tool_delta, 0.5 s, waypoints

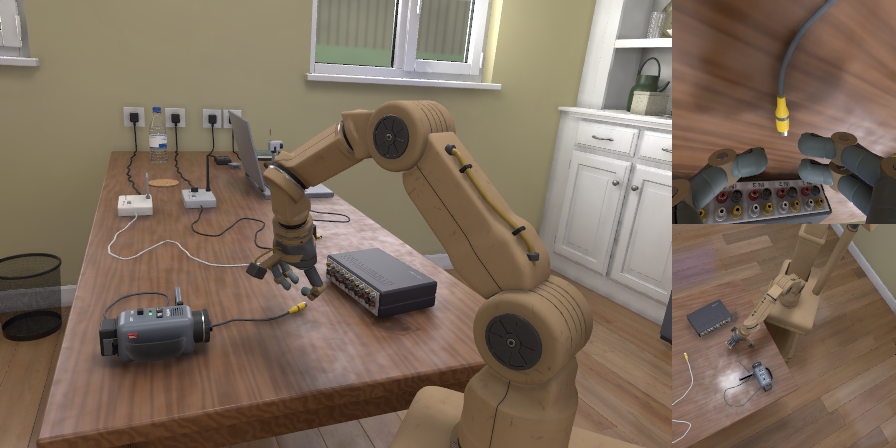R -42 358 774, 6 92 38, -78 -19 60, 18, tips 0 -17 107, 10 15 108, -10 15 108. Camera 402, 2 30 96, 100 -6 0

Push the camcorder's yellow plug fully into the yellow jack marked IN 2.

R503500518500500500504t500498501i500503501m500503501
